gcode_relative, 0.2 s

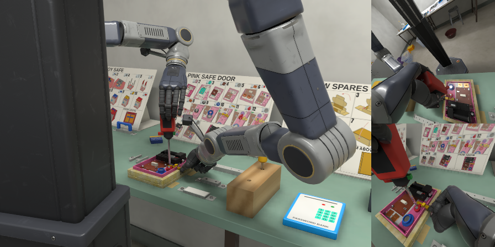R 477 -3 28, 9 66 -74, 99 -14 0, 0, tips 21 44 81, 17 48 124, 6 44 75, -10 40 66, -22 39 60. L 473 47 204, -2 7 -100, 99 17 0, 36, tips 14 -21 124, 20 -71 126, 4 -71 126, -12 -68 120, -28 -84 110. Base. Camera -414 -250 428, 93 25 -27, 26 -97 -1

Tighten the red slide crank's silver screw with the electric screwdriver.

T2 G91 G1 X0.2 Y-0.4 Z-1.2 A0.7 B-0.4 C0.0 S20.1
